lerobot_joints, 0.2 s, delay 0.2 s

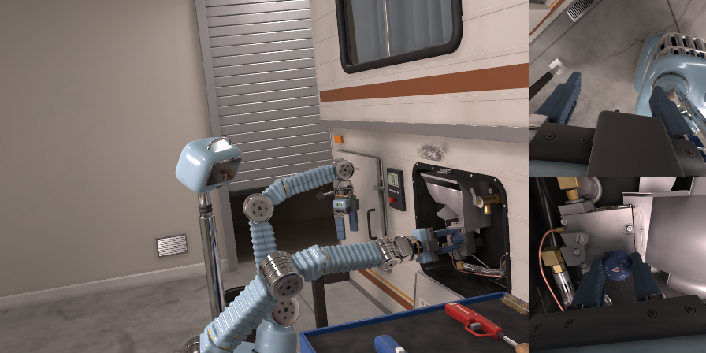R joints -37 51 17 65 18 -11 34, 617 333 859, 65 76 1, -16 13 98, 36. L joints 57 -24 18 90 -8 101 -42, 233 432 837, 0 0 -100, 0 -100 0, 94. Torso joints 187. Camera 1019 -1194 1320, -56 82 -14, 83 55 -11
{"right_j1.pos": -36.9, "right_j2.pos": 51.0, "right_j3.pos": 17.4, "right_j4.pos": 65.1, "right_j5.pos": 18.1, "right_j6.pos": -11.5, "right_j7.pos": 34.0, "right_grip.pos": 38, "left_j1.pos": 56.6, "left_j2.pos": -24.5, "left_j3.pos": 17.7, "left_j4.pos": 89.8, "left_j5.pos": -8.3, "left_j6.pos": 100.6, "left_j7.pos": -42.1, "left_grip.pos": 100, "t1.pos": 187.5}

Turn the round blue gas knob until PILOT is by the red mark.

{"right_j1.pos": -44.0, "right_j2.pos": 49.8, "right_j3.pos": 3.6, "right_j4.pos": 65.1, "right_j5.pos": -1.4, "right_j6.pos": -9.9, "right_j7.pos": 11.8, "right_grip.pos": 28, "left_j1.pos": 56.6, "left_j2.pos": -24.6, "left_j3.pos": 17.6, "left_j4.pos": 89.9, "left_j5.pos": -8.2, "left_j6.pos": 100.5, "left_j7.pos": -42.1, "left_grip.pos": 100, "t1.pos": 187.7}
